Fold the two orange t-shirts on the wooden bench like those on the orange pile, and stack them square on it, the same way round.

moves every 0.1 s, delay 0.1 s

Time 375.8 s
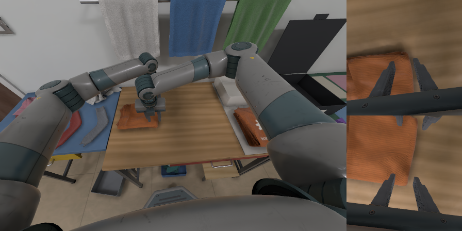C552 R475639350498598517600500507045e558555352 L473639383499600507600500507045e407573325

R500503498 L500502499
R500506498 L501506499
R500511498 L501511499
R501513499 L502513499
R501515499 L501514499
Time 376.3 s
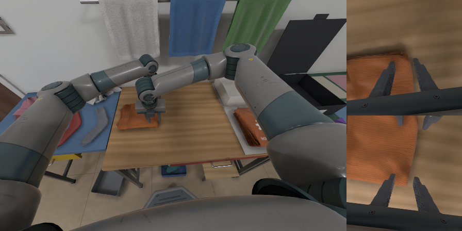C552 R475642349498598517600500507045e558557352 L473642383499600507600500507045e408574325

R500515499 L502514499
R500513499 L501513498
R500511498 L502511498
L501506499
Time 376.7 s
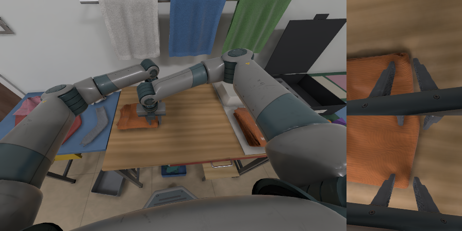C552 R475648349499598517600500507045e557561352 L473648383499600507600500507045e408577324

R500502499
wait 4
R500500499
hold
hold
hold
L500500499
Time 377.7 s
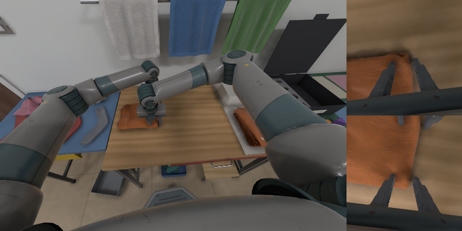C552 R475648349498598517600500507045e557561352 L474648383499600507600500507045e409578324

R500500499 L500501499
R500502499 L500502499
R500503499 L500503499
R500504499 L500503499
R500504499 L501503499
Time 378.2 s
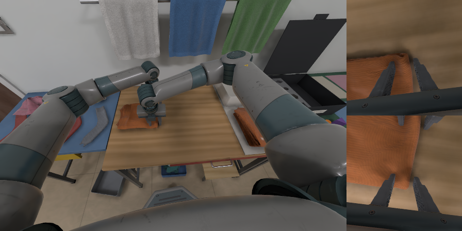C552 R475649349498598517600500507045e557562352 L473649383499600507600500507045e409578324

R500504499
L500502499
L500502499
R500502499 L499502499
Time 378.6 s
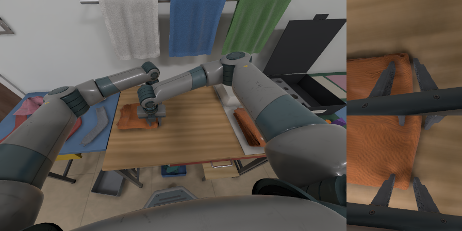C552 R475650350498598518600501507045e557563352 L473649384499600507600500507045e409578324

R499502499500500499495 L499502499500499499494
R498503499 L498503499
R498503499500500499494 L497503499500500499496
R498502499 L497502499500500500500
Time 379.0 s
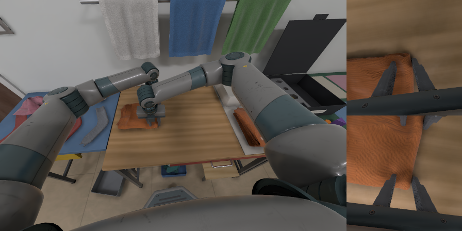C552 R474650350498598518600501507035e556563352 L473650384500600507600500507035e408579324

R499502499499500500495 L497502499500500500494
R498503499 L497503499
R498503499500500500495 L497503498500500500496
R498503499 L497503498
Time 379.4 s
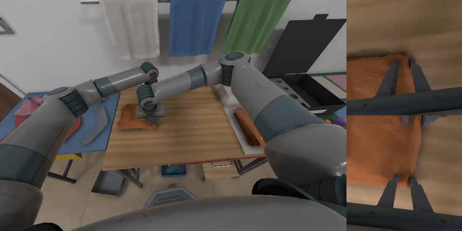C552 R473650350498599517600501507026e556563352 L472650384499600507600500507026e408579324

R498503499500501499495 L497503498500500499495
R498503499 L496503499
R498503499500500499495 L497503499500500499494
R498503499 L496503499
